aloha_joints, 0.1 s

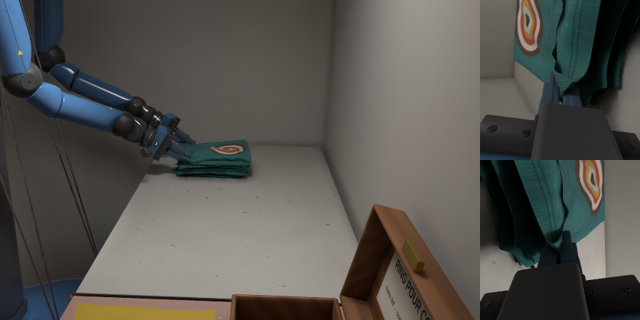R joints -42 3 64 -69 -27 -2, 510 50 61, 84 20 -51, 51 2 86, 8. L joints 1 -12 79 48 -12 -137, 506 187 62, 85 -14 -51, -52 -2 -86, 8. Torso joints 832. Base. Camera 718 -1491 580, -2 95 -32, 100 3 2
[0.015, -0.215, 1.383, 0.846, -0.209, -2.399, 0.08, -0.741, 0.044, 1.115, -1.200, -0.470, -0.036, 0.09, 0.832, 0.000, 0.000, 0.000]

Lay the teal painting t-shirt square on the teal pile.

[0.017, -0.214, 1.403, 0.783, -0.225, -2.334, 0.34, -0.733, 0.041, 1.139, -1.159, -0.471, -0.086, 0.34, 0.832, 0.000, 0.000, 0.000]
